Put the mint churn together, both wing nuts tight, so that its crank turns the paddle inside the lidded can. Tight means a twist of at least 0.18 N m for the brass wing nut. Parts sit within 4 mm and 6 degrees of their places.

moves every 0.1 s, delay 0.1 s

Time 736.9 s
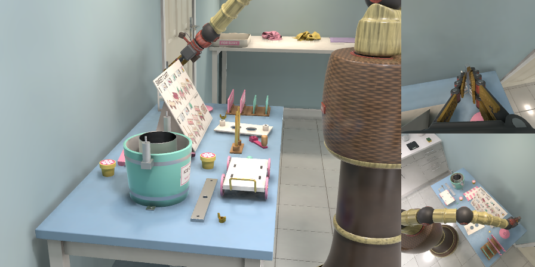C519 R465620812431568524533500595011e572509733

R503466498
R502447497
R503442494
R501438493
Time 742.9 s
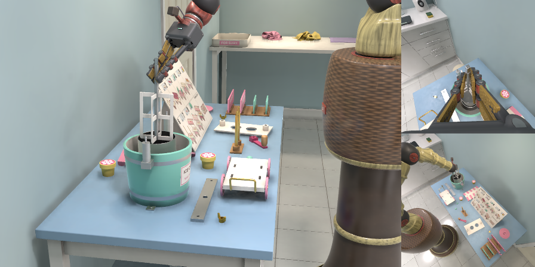C519 R470576592451568445425501567012e572449640

R503547501
R502558499
R500562498
R497501498500500500500
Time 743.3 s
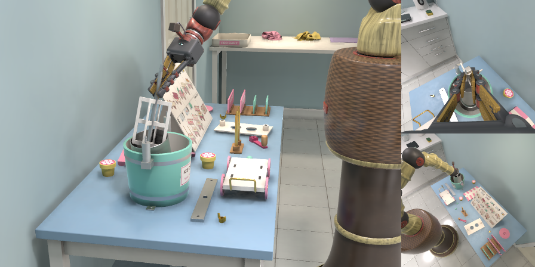C519 R471586592451566444425501566012e567457640

hold
R499501498
hold
hold
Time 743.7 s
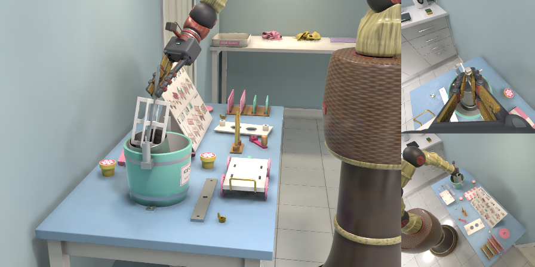C519 R469586592452568444425502566011e567456640

R502501500
R501500500
R501499501
R502498501
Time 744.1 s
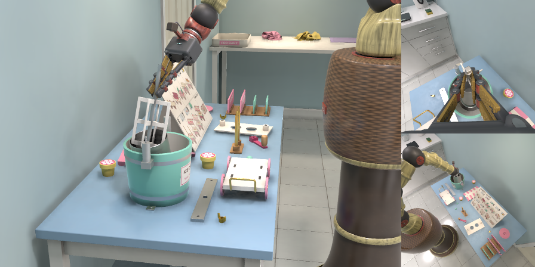C519 R470586592452567444425501566011e567456640

R502497501
R502496501
R503495502
R504493504500500501500
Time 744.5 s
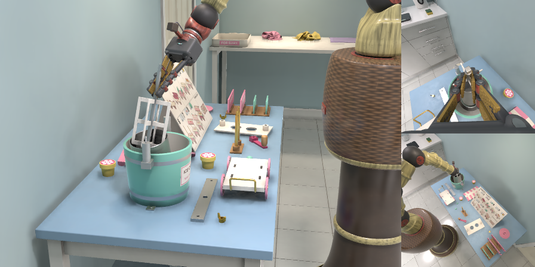C519 R470586592452567444425502566011e568455640

R505492507501499500500
R505491508503499498500
R505491508504498498500
R504492507504498498500
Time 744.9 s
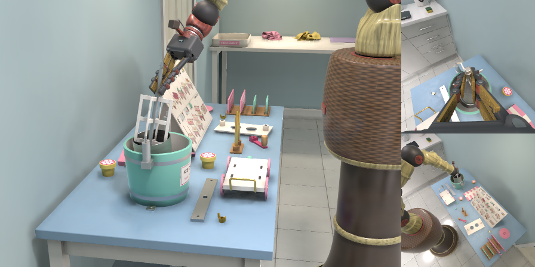C519 R472584594453569445425501566011e569453641

R503493505504498498500
R501493502505498498500
R501493500505498498500
R500493500505498498500
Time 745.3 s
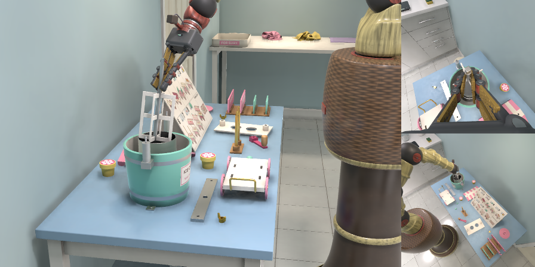C519 R473582596458575449422500563011e570449641

R500491499505498497500
R499490498505499497500
R499489497504499498500
R499489496504498498500
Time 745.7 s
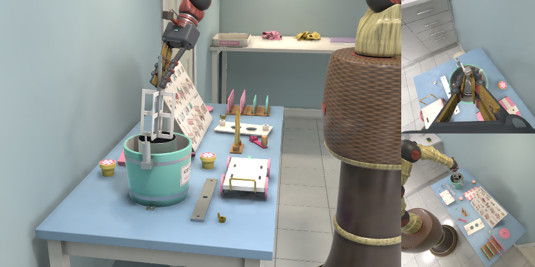C519 R472579595462580454421498561011e570446639

R499489497504498497500
R499489497505498498500
R500492499503499499500
R501495500
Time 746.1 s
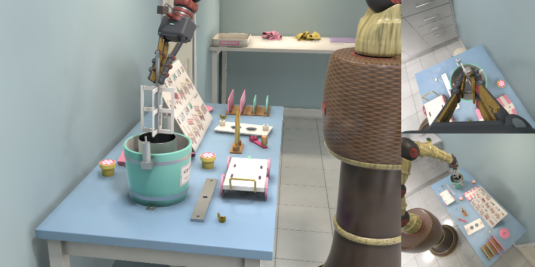C519 R471576593467584458419497559011e570444637

hold
hold
hold
hold
